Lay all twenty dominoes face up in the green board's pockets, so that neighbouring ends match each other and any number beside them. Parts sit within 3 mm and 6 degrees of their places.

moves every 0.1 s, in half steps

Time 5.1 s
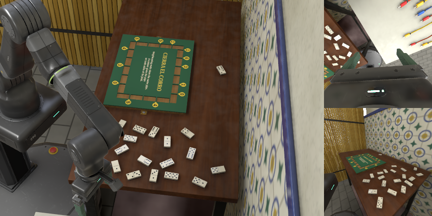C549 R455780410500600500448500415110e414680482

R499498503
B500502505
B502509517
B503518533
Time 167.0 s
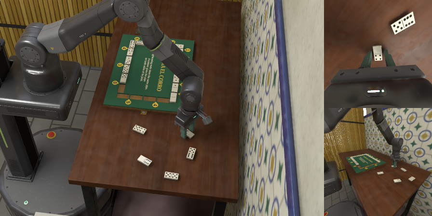C549 R528842516499600500431500427025e479710543

hold
R500496500
R500484500
R496468502
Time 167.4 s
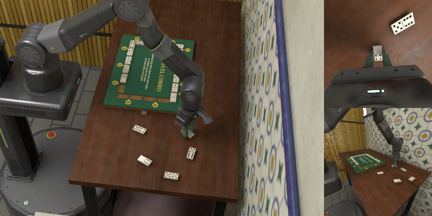C549 R529841516499600500431500427023e479709543

R492450511500494500500
R485438523500488500500
R474442545500480500500
R462454567500472500500
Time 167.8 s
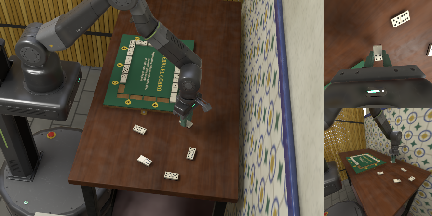C549 R525830522500600500438500422023e472699547

R455472579500466500500
R453486583500464500500
R453496583500464500500
R452502581500464500500
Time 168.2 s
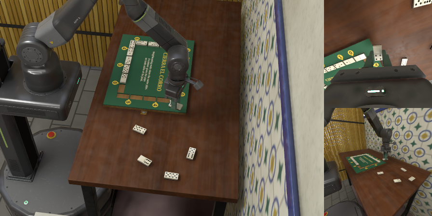C549 R516826540500600499461500408023e466691558

R455508575501466502500
R462514567503470501500
R468522552502476499500
R475528540500484500500
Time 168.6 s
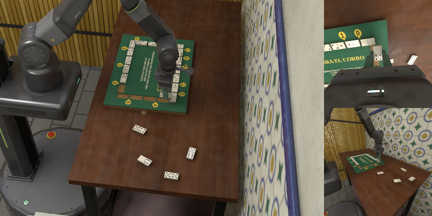C549 R508829554500600500483500401023e464690567

R483530524
R492528511500498500500
R496520502
R498512501
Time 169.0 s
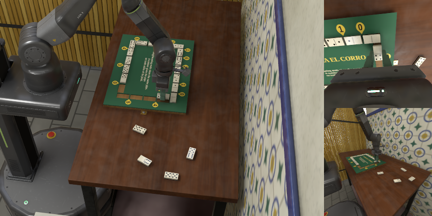C549 R506835558500600500486500401023e467693570

hold
hold
hold
R497504499
R498508501
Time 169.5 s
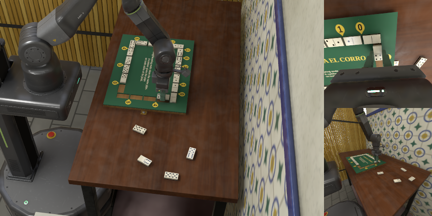C549 R506836558500600500486500401023e468694570

R498512501
R497512499
R497508499
R497506499
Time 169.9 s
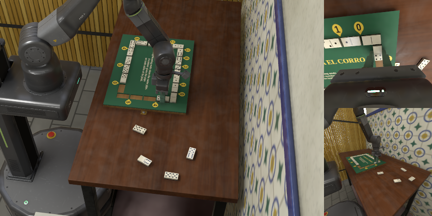C549 R505839558500600500486500401023e470696570

hold
hold
hold
R500498500500500500515
hold
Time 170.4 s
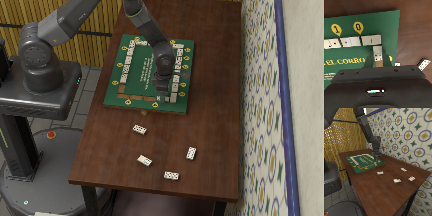C549 R506839558500600500486500401023e470696570

hold
R497500499
R497498499
R497484499
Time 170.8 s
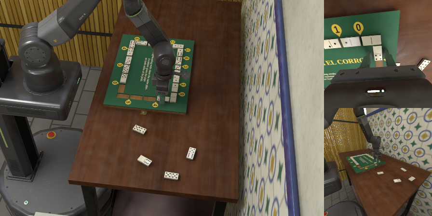C549 R506839558500600500486500401038e470696570

R496468497
R491452487502504499500
R481444472500508500500
R467452449500512500500
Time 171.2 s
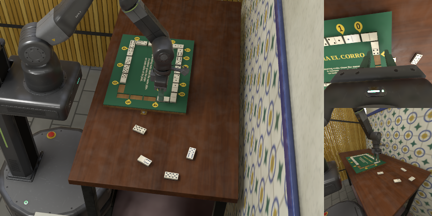C549 R504830555500600500483500401038e463689567

R459470433500516500500
R455484424500518500500
R453492425500520500500
R452502424500520500500
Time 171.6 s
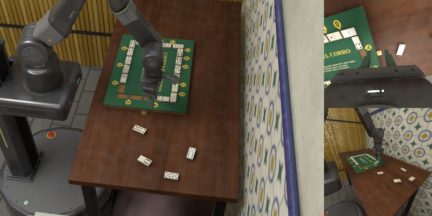C549 R494826540500600500470500405038e457684557

R453510425498520501500
R455522431498518501500
R461534441500518500500
R474544457500514500500
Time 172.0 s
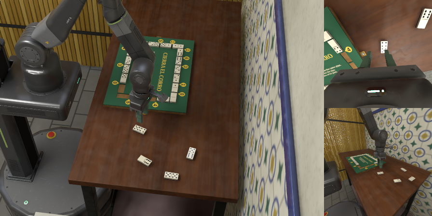C549 R485831524500600501457500410038e459686546

R483548475498508501500
R492542488
R496534497499502498500
R498524501
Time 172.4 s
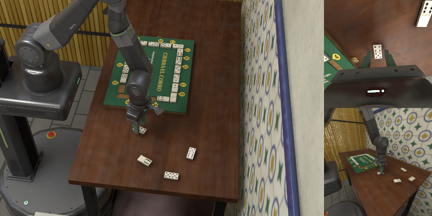C549 R483840521500600500453500412038e465693542

R498514501500500500500
R498506501
hold
hold
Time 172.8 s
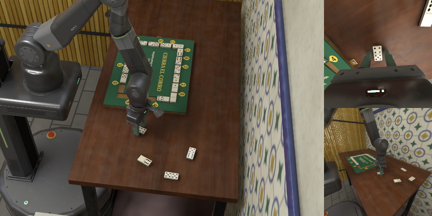C549 R483842521500600500453500412038e467695541

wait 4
R499500503
hold
hold
hold
R500498500500500500477
hold
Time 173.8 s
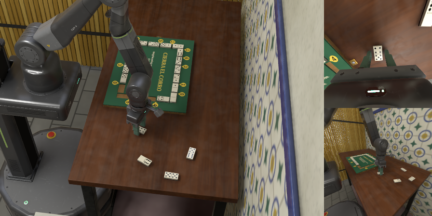C549 R483842521500600500453500412038e467695542

hold
hold
hold
hold
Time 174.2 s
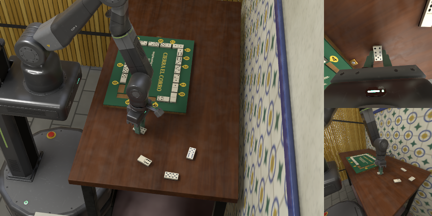C549 R483842521500600500453500412023e467695542

hold
hold
R498490501
R498478501
R498460505500498500500
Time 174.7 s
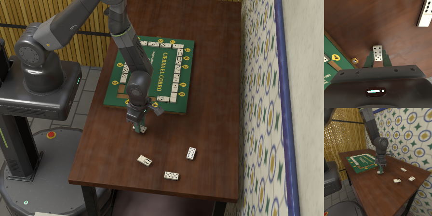C549 R483839521500600500453500412023e465693542

R501442515500496500500
R505438531500492500500
R509450549500486500500
R515466564500482500500
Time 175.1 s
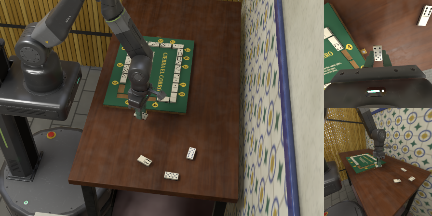C549 R485828529500600500461500408023e457684549

R516480571500480500500
R515490573500480500500
R515498573502480499500
R515504573502480499500
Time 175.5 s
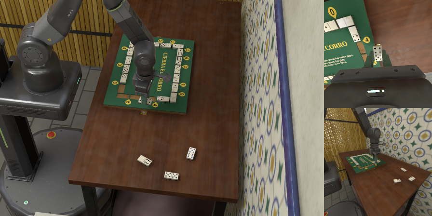C549 R489826545500600500475500403023e455682560

R515510573500480500500
R513518565500484500500
R510526551502490499500
R506530533502494499500
